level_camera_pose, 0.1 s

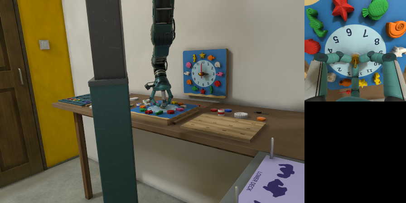R 38 287 1116, 1 100 0, -13 0 99, 20, tips 0 -19 136, 16 9 136, -15 9 135. Base. Camera 325, -1 22 97, 100 6 0
R510572529501600500487500599020t500500500i500500500m500500500 B500500500

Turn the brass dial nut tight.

R510572529500600500536500593005t500505498i492495495m507496496
